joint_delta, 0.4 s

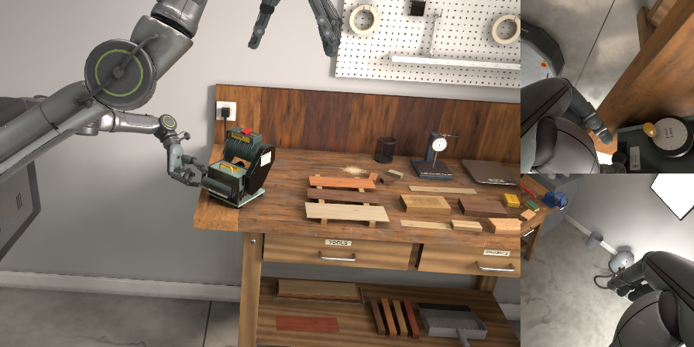R joints 121 6 36 13 -115 27, 707 49 1615, 0 0 -100, 100 0 0, 114, tips 18 -13 147, 25 124 148, 5 125 149, -15 125 145, -33 123 122. L joints -6 71 51 130 -80 106, 453 763 964, 83 -55 -9, 28 27 92, 14, tips 18 -33 148, 18 -78 149, 7 -52 88, -12 -48 79, -26 -46 71. Torso joints 821. Camera 666 -901 1816, 0 90 -44, 100 3 6

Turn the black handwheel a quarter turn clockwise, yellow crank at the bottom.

R500500499500501500500 L410522597555675306499t500500500i500500500m500500500r500500499l500500499
